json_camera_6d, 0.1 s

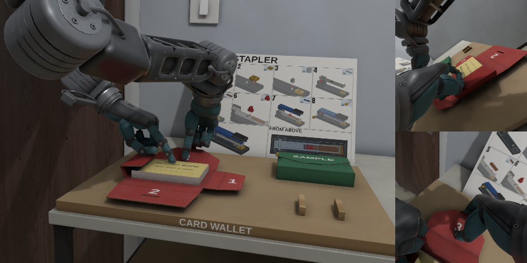R -22 50 890, -28 96 1, 16 3 99, 17, tips 16 24 124, 15 68 125, 7 43 74, -10 41 66. L -109 64 828, 19 97 13, -95 15 26, 0, tips 33 -78 94, 29 -110 122, 5 -40 63, -10 -38 59. Base. Camera 276, 4 -98 -21
{"right": {"position": [-0.022, 0.050, 0.890], "rotation": [-0.946, -0.282, 0.160, 0.157, 0.035, 0.987], "gripper": 0.017, "thumb": [0.016, 0.024, 0.124], "index": [0.015, 0.068, 0.125], "middle": [0.007, 0.043, 0.074], "ring": [-0.010, 0.041, 0.066]}, "left": {"position": [-0.109, 0.064, 0.828], "rotation": [-0.238, 0.171, -0.956, -0.953, 0.150, 0.264], "gripper": 0.000, "thumb": [0.033, -0.078, 0.094], "index": [0.029, -0.110, 0.122], "middle": [0.005, -0.040, 0.063], "ring": [-0.010, -0.038, 0.059]}, "base": [0.000, 0.000, 0.000]}

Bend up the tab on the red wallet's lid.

{"right": {"position": [-0.024, 0.040, 0.885], "rotation": [-0.945, -0.285, 0.162, 0.183, -0.050, 0.982], "gripper": 0.012, "thumb": [0.016, 0.025, 0.124], "index": [0.016, 0.060, 0.123], "middle": [0.006, 0.043, 0.074], "ring": [-0.010, 0.041, 0.066]}, "left": {"position": [-0.113, 0.074, 0.835], "rotation": [-0.229, 0.189, -0.955, -0.962, 0.105, 0.252], "gripper": 0.000, "thumb": [0.033, -0.078, 0.095], "index": [0.024, -0.092, 0.127], "middle": [0.005, -0.040, 0.063], "ring": [-0.010, -0.038, 0.059]}, "base": [0.000, 0.000, 0.000]}
